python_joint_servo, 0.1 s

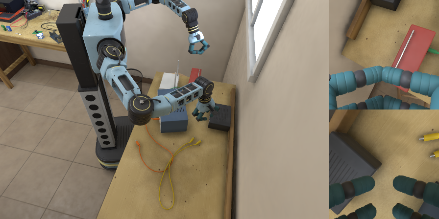R joints 63 68 -71 101 -109 76 13, 513 -357 105, 22 -4 -97, -92 -34 -20, 18, tips 19 -17 109, 19 17 109, -19 17 109, -19 -17 109. L joints 98 33 -97 97 91 -55 68, 544 6 219, 30 -42 -85, -95 -11 -28, 0, tips 19 3 108, 19 -6 109, -19 -5 107, -19 4 107. Torso joints 706. Base. Camera 213 -986 946, 8 64 -77, 99 -11 2
right.servo_j([1.105, 1.192, -1.232, 1.760, -1.909, 1.333, 0.220])
right.gripper.move(0.018)
right.move_thumb(0.019, -0.017, 0.109)
right.move_index(0.019, 0.017, 0.109)
right.move_middle(-0.019, 0.017, 0.109)
right.move_ring(-0.019, -0.017, 0.109)
left.servo_j([1.714, 0.570, -1.701, 1.692, 1.581, -0.962, 1.188])
left.gripper.move(0.000)
left.move_thumb(0.019, 0.003, 0.108)
left.move_index(0.019, -0.006, 0.109)
left.move_middle(-0.019, -0.005, 0.107)
left.move_ring(-0.019, 0.004, 0.107)
torso.move(0.706)
base.move(0.000, 0.000, 0.000)

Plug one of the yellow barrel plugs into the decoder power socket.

right.servo_j([1.119, 1.253, -1.256, 1.710, -1.832, 1.352, 0.483])
left.move_thumb(0.019, -0.008, 0.098)
left.move_index(0.019, 0.012, 0.092)
left.move_middle(-0.019, 0.010, 0.093)
left.move_ring(-0.019, -0.011, 0.093)
